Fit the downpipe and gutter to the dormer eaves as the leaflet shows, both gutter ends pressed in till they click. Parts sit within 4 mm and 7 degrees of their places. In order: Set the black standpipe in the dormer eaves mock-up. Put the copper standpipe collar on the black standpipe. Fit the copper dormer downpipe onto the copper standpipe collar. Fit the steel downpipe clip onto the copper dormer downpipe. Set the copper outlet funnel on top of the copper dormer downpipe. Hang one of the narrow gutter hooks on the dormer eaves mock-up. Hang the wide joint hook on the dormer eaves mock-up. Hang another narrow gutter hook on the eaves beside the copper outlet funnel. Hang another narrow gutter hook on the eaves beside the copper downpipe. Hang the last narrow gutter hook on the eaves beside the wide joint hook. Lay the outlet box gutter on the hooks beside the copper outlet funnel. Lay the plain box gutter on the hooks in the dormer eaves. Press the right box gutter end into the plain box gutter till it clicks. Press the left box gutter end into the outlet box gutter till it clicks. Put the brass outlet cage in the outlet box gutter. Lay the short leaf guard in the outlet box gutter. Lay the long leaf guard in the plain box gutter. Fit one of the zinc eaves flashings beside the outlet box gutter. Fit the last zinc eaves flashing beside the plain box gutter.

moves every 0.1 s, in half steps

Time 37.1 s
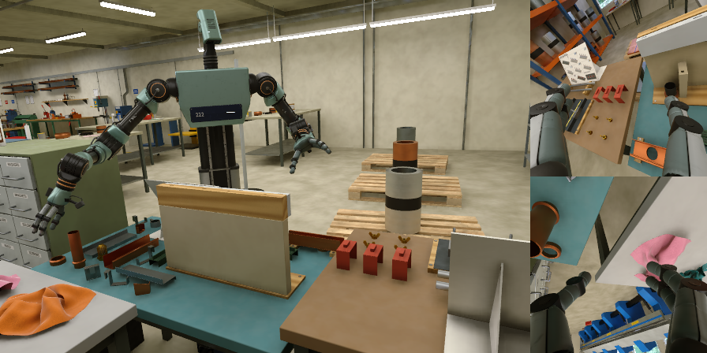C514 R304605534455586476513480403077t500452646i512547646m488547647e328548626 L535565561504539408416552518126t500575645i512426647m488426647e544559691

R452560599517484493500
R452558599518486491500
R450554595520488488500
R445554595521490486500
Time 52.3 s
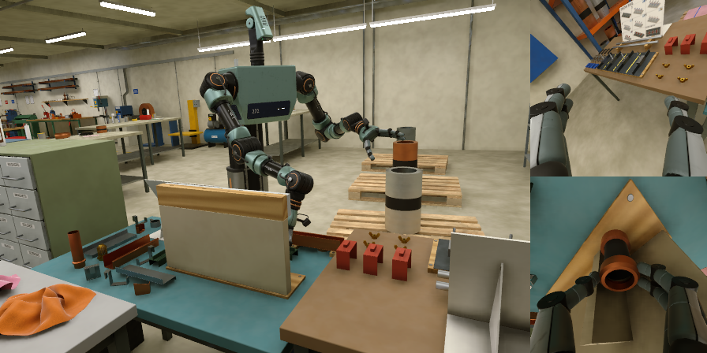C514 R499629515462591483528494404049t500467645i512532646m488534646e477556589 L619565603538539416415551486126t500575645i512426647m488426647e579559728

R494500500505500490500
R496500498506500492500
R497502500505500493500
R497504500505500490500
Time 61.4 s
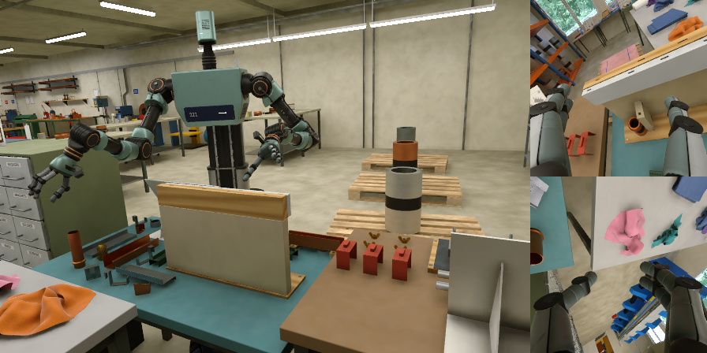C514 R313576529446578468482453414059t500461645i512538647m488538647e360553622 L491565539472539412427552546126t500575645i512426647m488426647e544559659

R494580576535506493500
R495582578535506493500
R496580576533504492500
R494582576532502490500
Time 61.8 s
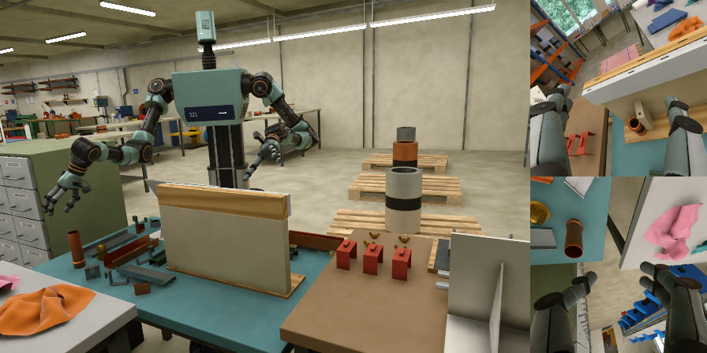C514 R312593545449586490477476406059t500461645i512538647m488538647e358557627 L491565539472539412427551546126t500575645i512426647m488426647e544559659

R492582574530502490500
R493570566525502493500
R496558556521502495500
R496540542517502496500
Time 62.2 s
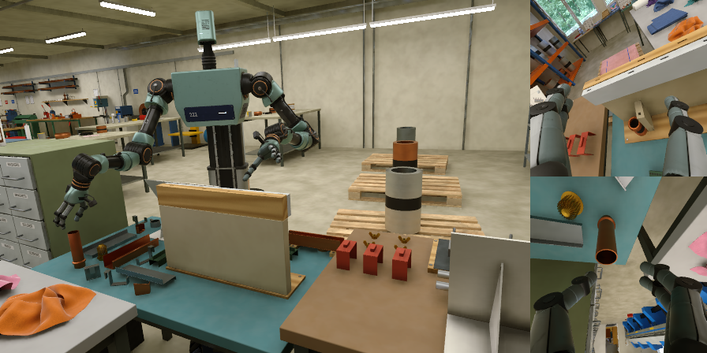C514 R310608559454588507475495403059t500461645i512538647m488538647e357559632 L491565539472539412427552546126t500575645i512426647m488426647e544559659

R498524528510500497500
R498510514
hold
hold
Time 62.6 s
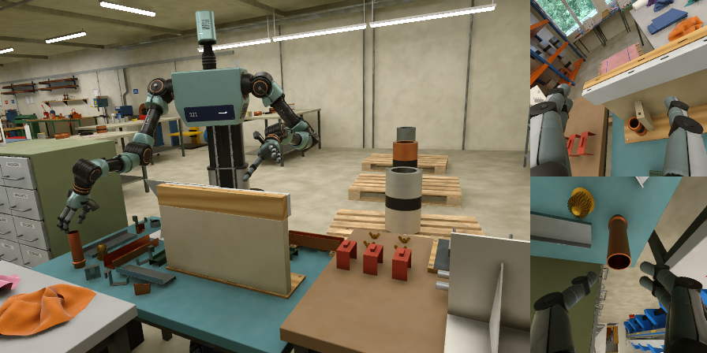C514 R310612562455588512475500403059t500461645i512538647m488538647e356560633 L491565539472539412427552546126t500575645i512426647m488426647e544559659

hold
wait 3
R502520502t500501500i500499500m500499500
R502542502t500508499i500494499m500494499
R501550504t500503500i500496500m500496500
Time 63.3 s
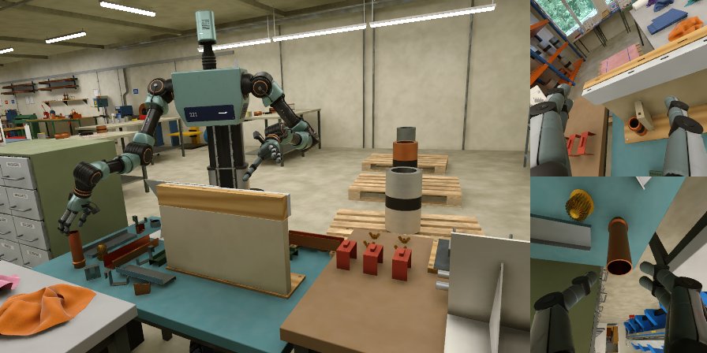C514 R310616562455588512475500403057t500462645i512537647m488537647e357560632 L491565539472539412427552546126t500575645i512426647m488426647e544559659

R502548502t500507499i500494499m500494499
R502540502t500515497i500487498m500487498
R502530502t500500501i500500501m500500501
R500516502t500496501i500503501m500503501
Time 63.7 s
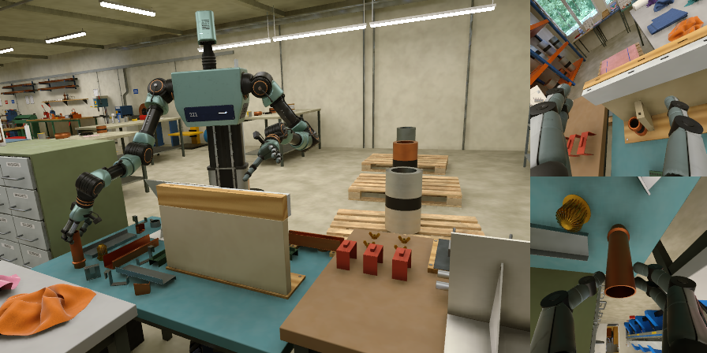C514 R310625562455588512475500403036t500473644i512527646m488527646e358560631 L491565539472539412427551546126t500575645i512426647m488426647e544559659

Rt500491502m500507501
Rm500503500
Rt500505500i500495500m500495500
Rt500505500m500495500
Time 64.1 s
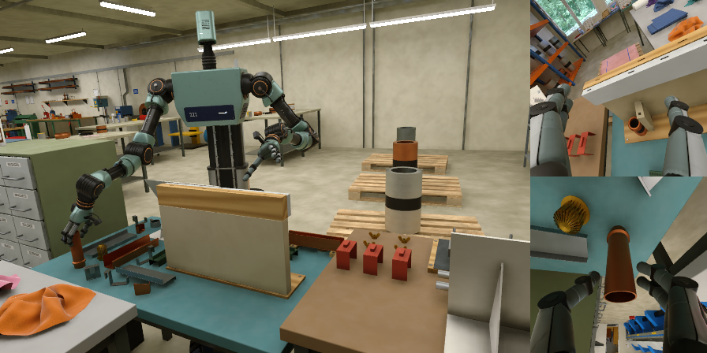C514 R310626562455588512475500403050t500465646i512533647m488533647e358559631 L491565539472539412427552546126t500575645i512426647m488426647e544559659

Rt500505500m500495500
Rt500505500i500494500m500494500
Rt500505500i500494500
Rt500505500i500494500m500494500
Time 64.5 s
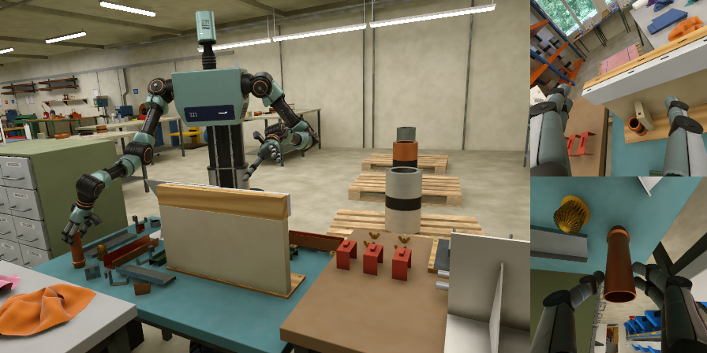C514 R310626562455588512475500403036t500472646i512525647m488526647e358559631 L491565539472539412427552546126t500575645i512426647m488426647e544559659

Rt500501500i500499500m500499500
Rt500510497i500493498m500492498
Rt500520493i500485495m500485495
Rt500527489i500480493m500480493
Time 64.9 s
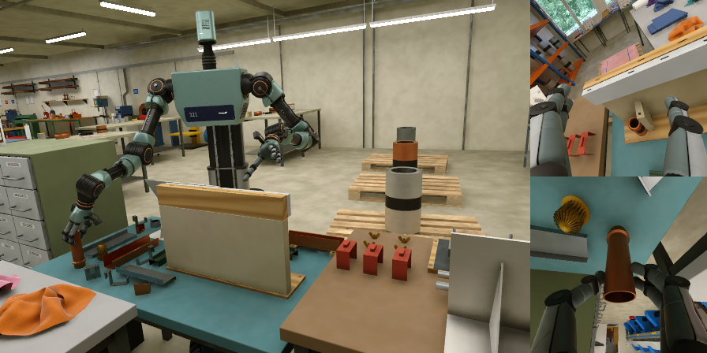C514 R310626562455588512475500403032t500474645i512524647m488525647e358559631 L491565539472539412427552546126t500575645i512426647m488426647e544559659

Ri500480493m500480493
Ri500479493m500479493
hold
hold
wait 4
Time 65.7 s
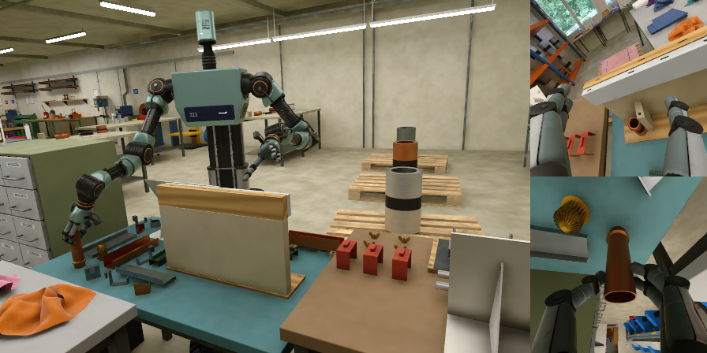C514 R310626562455588512475500403031t500475645i512524647m488524647e358559631 L491565539472539412427552546126t500575645i512426647m488426647e544559659

R500492502
R502474502
R502458502
R500456502
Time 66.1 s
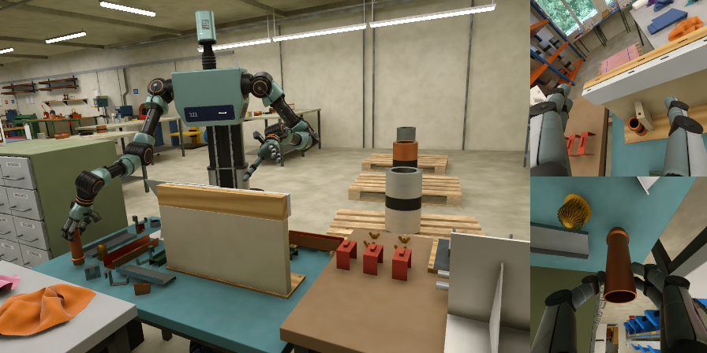C514 R310622562455588511476500403031t500475645i512523647m488524647e357560632 L491565539472539412427552546126t500575645i512426647m488426647e544559659

R500464502
R500478502
hold
hold
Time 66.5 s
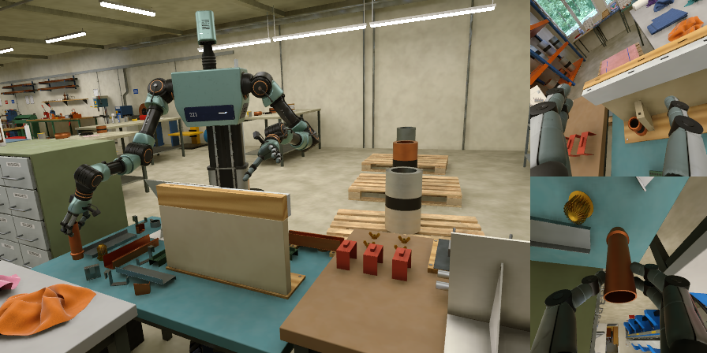C514 R310617562455588512475500403031t500475645i512523647m488524647e357560633 L491565539472539412427552546126t500575645i512426647m488426647e544559659

hold
hold
R498478486494496503500
R496456467489492505500
R493434451485488506500
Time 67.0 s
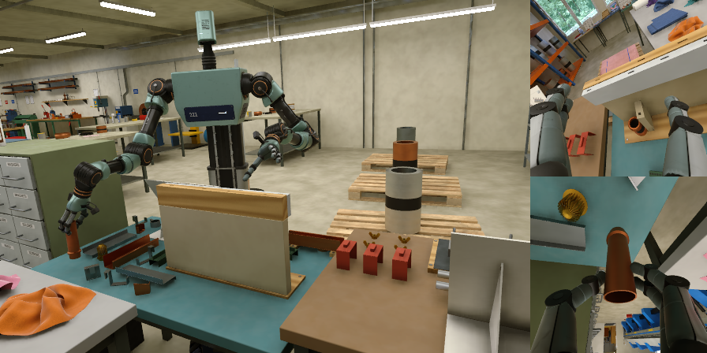C514 R310615560453588508477497403031t500475645i512523647m488524647e357560632 L491565539472539412427552546126t500575645i512426647m488426647e544559659

R492420440481486509500
R491408434478484511500
R491404434478484511500
R491404432478484511500
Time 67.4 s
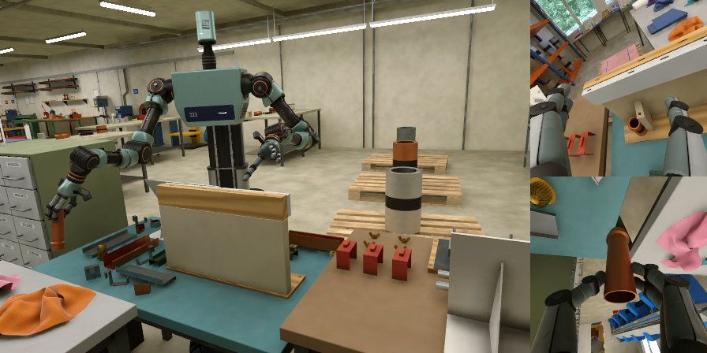C514 R308598547448585492488483402031t500475645i512523647m488524647e357557628 L491565539472539412427552546126t500575645i512426647m488426647e544559659

R491402430476484511500
R493406434476482511500
R491402432474480511500
R491404432474480513500
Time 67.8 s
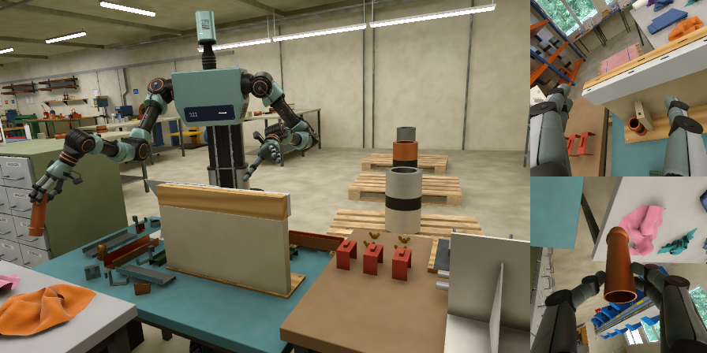C514 R306578532444578471502467406031t500475645i512523647m488524647e356553623 L491565539472539412427551546126t500575645i512426647m488426647e544559659

R491408432472480512500
R492414438474480513500
R493424445478484511500
R495444461485488508500
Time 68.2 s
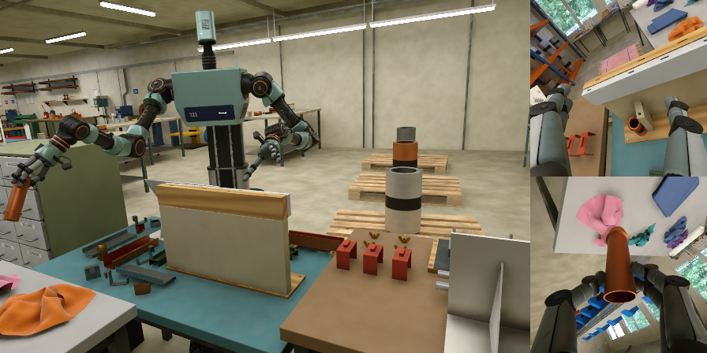C514 R304558516443565449519450415031t500475645i512523647m488524647e355548619 L491565539472539412427552546126t500575645i512426647m488426647e544559659

R497464475489492505500
R497480490
hold
R499498504498500500500
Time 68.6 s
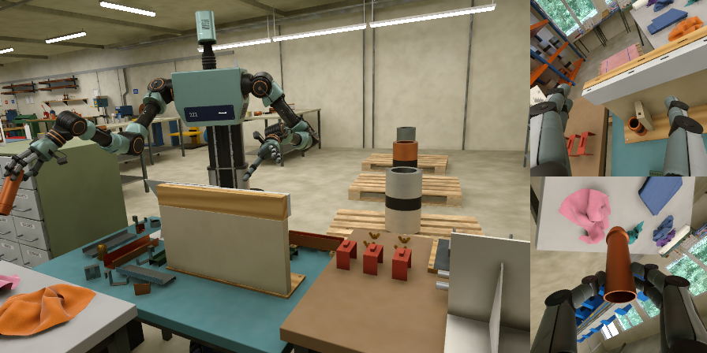C514 R304553512444561444523447419031t500475645i512523647m488524647e354546617 L491565539472539412427552546126t500575645i512426647m488426647e544559659

hold
hold
B499505503
B497514507
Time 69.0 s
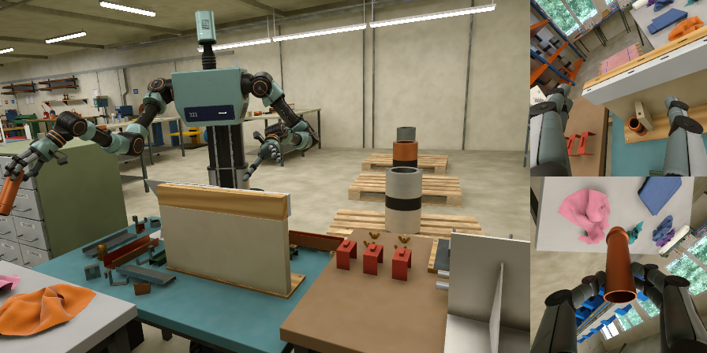C514 R304554512444561444523446419031t500475645i512523647m488524647e355546617 L491565539472539412427552546126t500575645i512426647m488426647e545559659

B495525512
B493535517
R514490502 B491545523
B489553527
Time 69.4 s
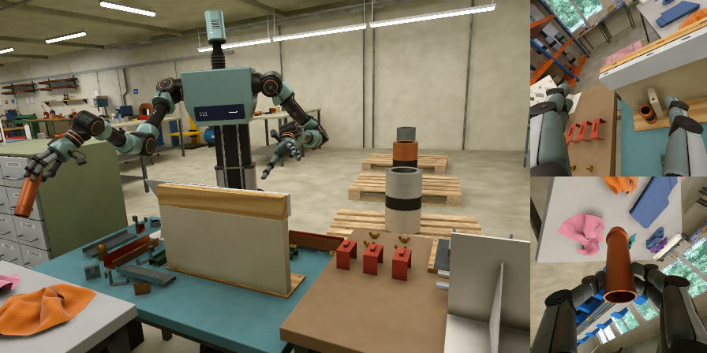C514 R326554506447561441527446420031t500475645i512523647m488524647e372547614 L512565542477539411425552542126t500575645i512426647m488426647e560559665

B488559530
B486564533
B485568535
B484570536
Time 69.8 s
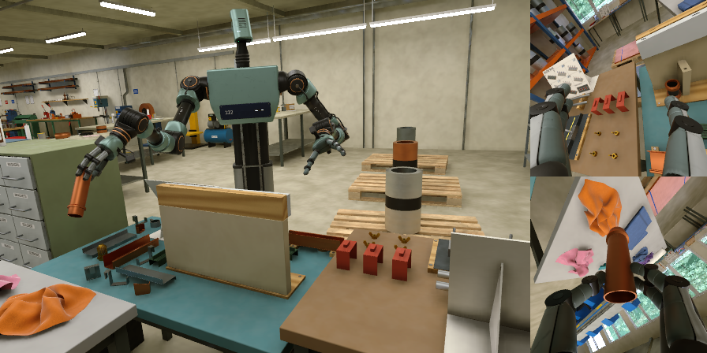C514 R370554498453561436534446423031t500475645i512523647m488524647e405546610 L551565552485539409422552535126t500575645i512426647m488426647e588559678

B485568535
B485567535
B486563533
B487559531
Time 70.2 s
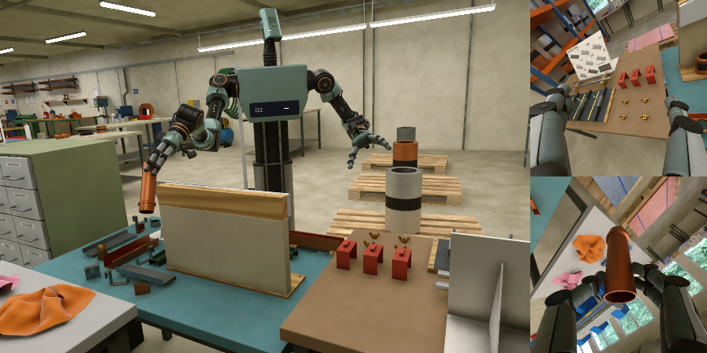C514 R419553495459561432542446427031t500475645i512523647m488524647e441546609 L594565566494539408418551527126t500575645i512426647m488426647e616559696

B489553527
B491546523
B493536519
B494526514
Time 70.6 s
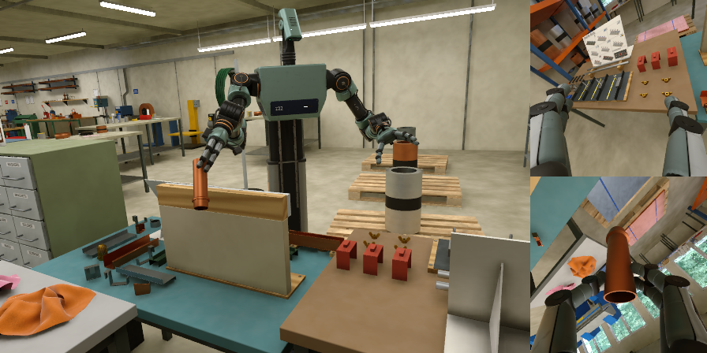C514 R453553495464561429547446430031t500475645i512523647m488524647e466546611 L622565579501539408417551521126t500575645i512426647m488426647e634559709

B496516509
hold
hold
hold
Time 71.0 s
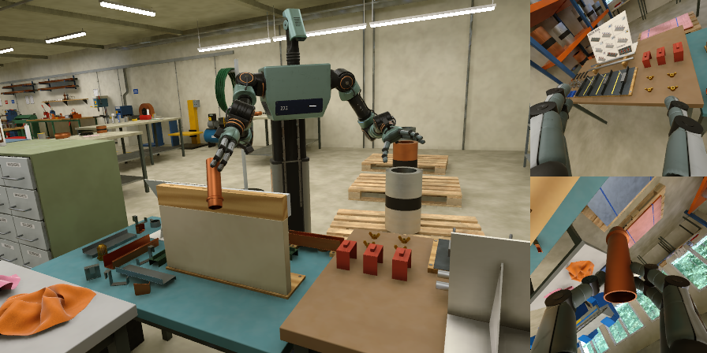C514 R458553496465561429548446431031t500475645i512523647m488524647e471546611 L627565582502539408417551520126t500575645i512426647m488426647e638559713

hold
hold
hold
hold
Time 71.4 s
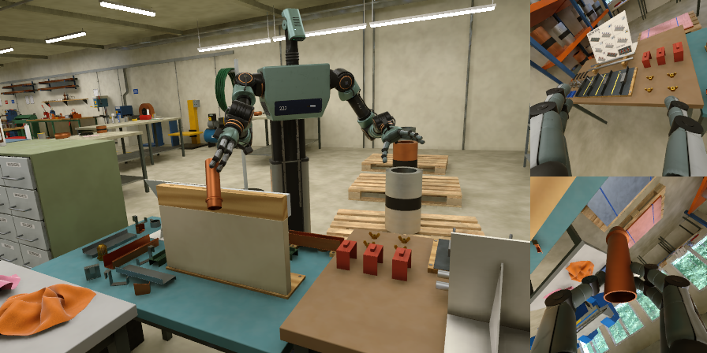C514 R459553495465561429548446431031t500475645i512523647m488524647e471546611 L627565582502539408417551520126t500575645i512426647m488426647e638559713

hold
hold
hold
R502494505
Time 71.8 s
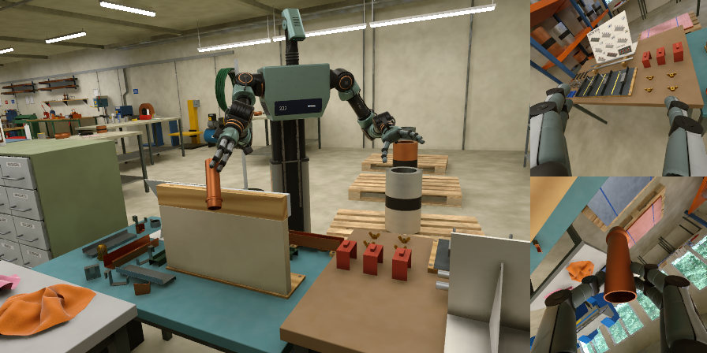C514 R458554495465561429548446431031t500475645i512523647m488524647e471546611 L627565582502539408417552520126t500575645i512426647m488426647e638559713

R514476516503500499500
R529456528505498498500
R546436546508494497500
R563432561511490496500
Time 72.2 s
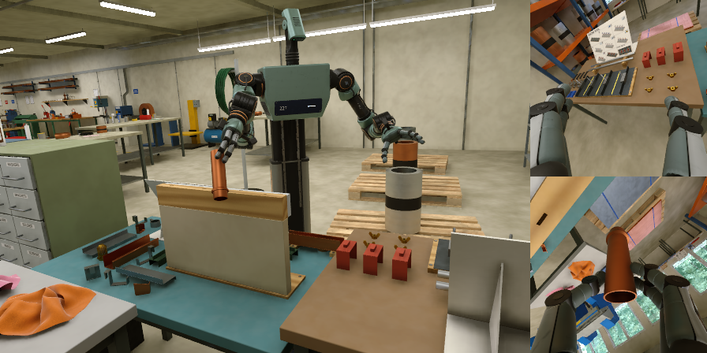C514 R464546500467564430549448430031t500475645i512523647m488524647e474546611 L627565582502539408417552520126t500575645i512426647m488426647e638559713

R578440573510480498500
R588458578508472502500
R591484582511466501500
R591504582519464498500
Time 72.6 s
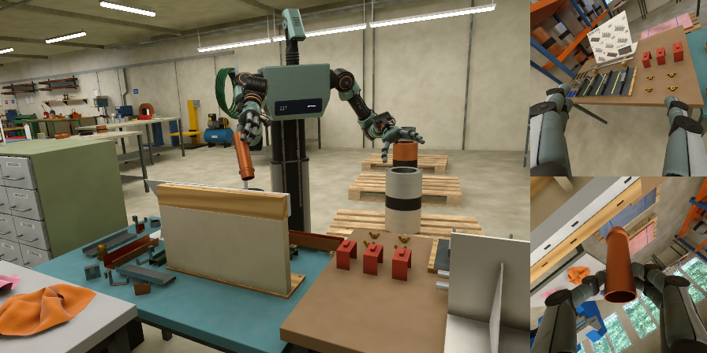C514 R481538516480568430561453436031t500475645i512523647m488524647e482551615 L627565582502539408417551520126t500575645i512426647m488426647e638559713

R584534569535472493500
R568562548546482494500
R545588518539492497500
R526604497525496504500
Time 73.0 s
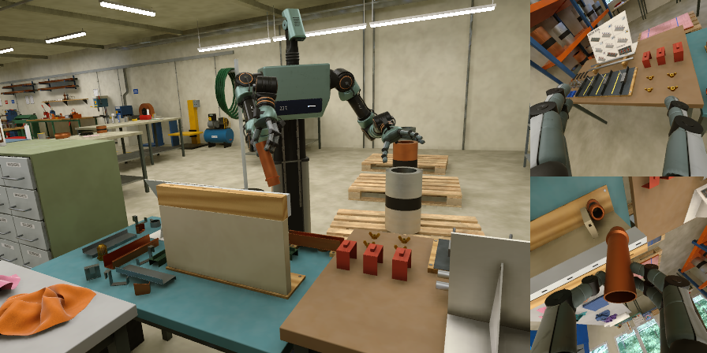C514 R495547526491583446569466436031t500475645i512523647m488524647e490551617 L627565582502539408417551520126t500575645i512426647m488426647e638559712

R513610488512498508500
R506604488504496511500
R506598492499494511500
R506596496497494510500
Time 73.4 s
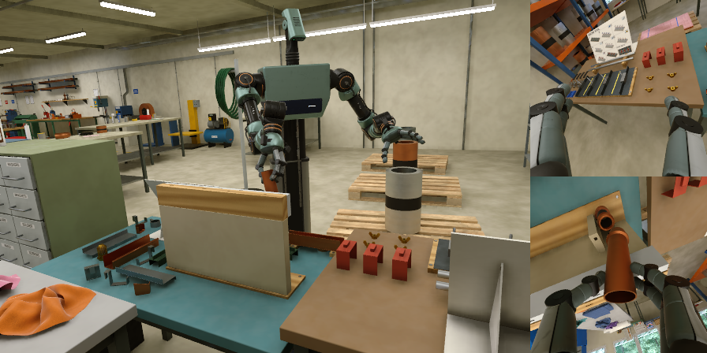C514 R498572523486587452573476436031t500475645i512523647m488524647e492555622 L627565582502539408417551520126t500575645i512426647m488426647e638559713

R506592501497492510500
R505586503497492510500
R497578501496492507500
R488566496496494504500
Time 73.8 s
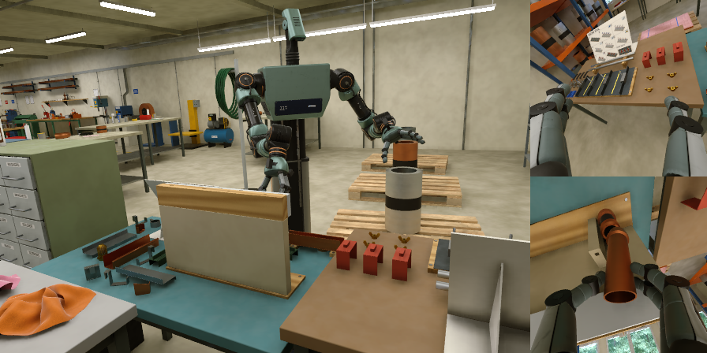C514 R499591523483585450577480440031t500475645i512523647m488524647e493560628 L627565582502539408417551520126t500575645i512426647m488426647e638559712

R479546492
R479526492499498502500
R485508495
hold
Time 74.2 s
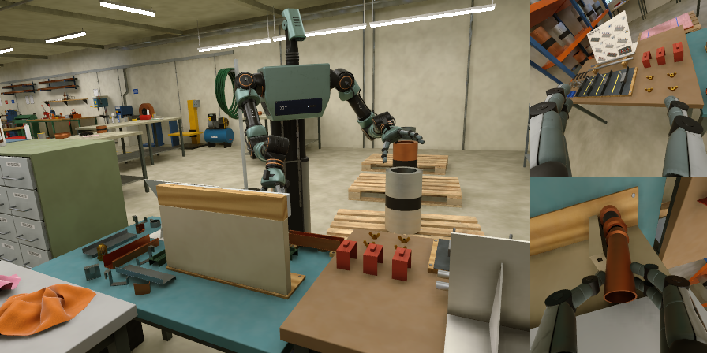C514 R496598521482584449579481441031t500475645i512523647m488524647e490560628 L627565582502539408417552520126t500575645i512426647m488426647e638559712

hold
hold
hold
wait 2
R496504498498500499500
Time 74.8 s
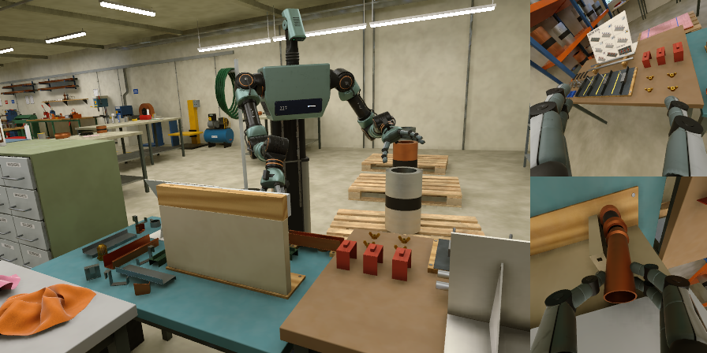C514 R496598521482584449579481441031t500475645i512523647m488524647e490560628 L627565582502539408417551520126t500575645i512426647m488426647e638559713

R496510496
R496512498499500497500
R497508501
R496504504
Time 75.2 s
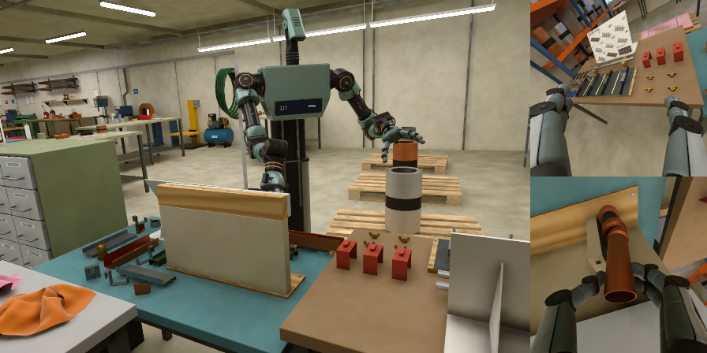C514 R495601520484584448579480442031t500475645i512523647m488524647e489560628 L627565582502539408417551520126t500575645i512426647m488426647e638559713

R496502507
R497500505502500501500
R499500502503500504500
R503498495506500505500t500524491i500479492m500478492
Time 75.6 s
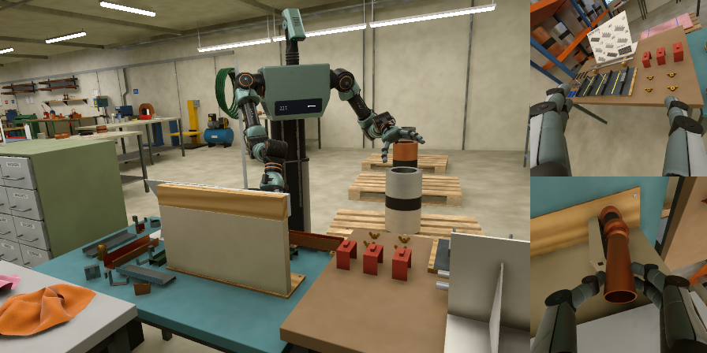C514 R495601521483584449579481441031t500475645i512523647m488524647e489560628 L627565582502539408417551520126t500575645i512426647m488426647e638559713

R505498489511500505500
R509498487512500506500
R508500488512500506500
R505500494511500505500
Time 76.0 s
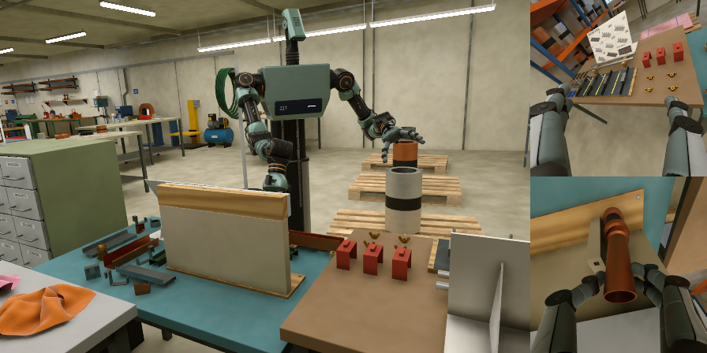C514 R497602518479587457579490440031t500475645i512523646m488524646e492555621 L627565582502539408417551520126t500575645i512426647m488426647e638559712

R503498495507500504500
hold
hold
hold
hold
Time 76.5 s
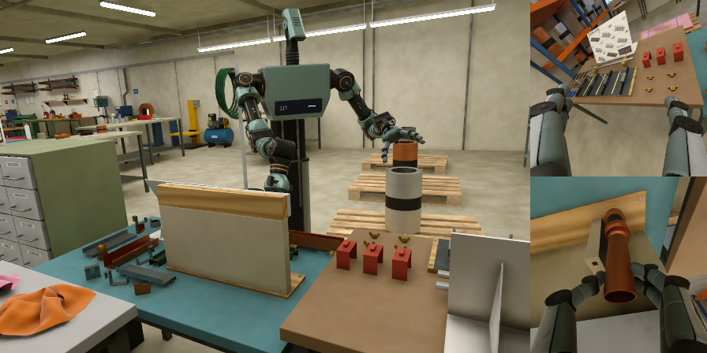C514 R497602517477589459580493440031t500475645i512523646m488524646e493552619 L627565582502539408417551520126t500575645i512426647m488426647e638559713

hold
hold
R497498501
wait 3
R498500504
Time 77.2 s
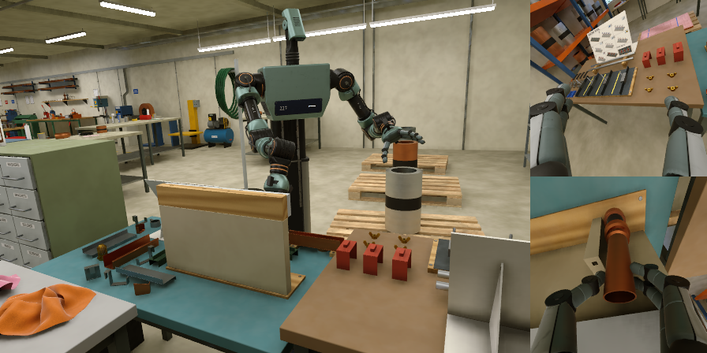C514 R497602517477588459580493440031t500475645i512523646m488524646e492552619 L627565582502539408417551520126t500575645i512426647m488426647e638559713

R499504502502500501500
R499506502
R501506498504500502500
R502506496505500503500
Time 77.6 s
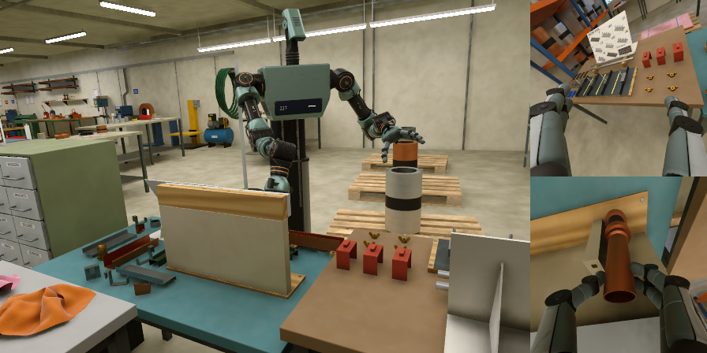C514 R497604517476589461580495440031t500475645i512523646m488524646e493551618 L627565582502539408417551520126t500575645i512426647m488426647e638559713

R503504495507500504500
R504504496505500503500
R503504499504500502500
R500502500
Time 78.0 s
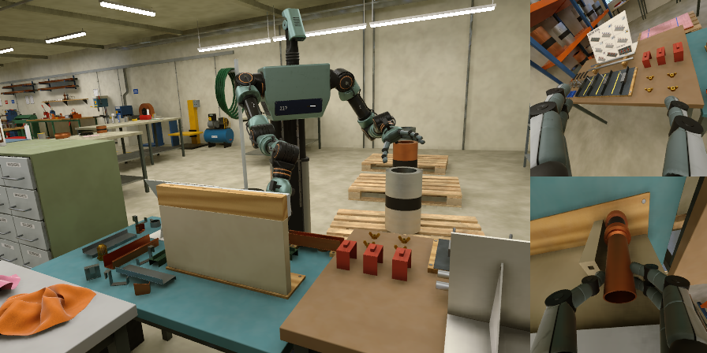C514 R498606515474590464580499440031t500475645i512523646m488524646e494547614 L627565582502539408417551520126t500575645i512426647m488426647e638559713

hold
R498498504500500500500
hold
hold
R497500501t500519494i500484495m500484495
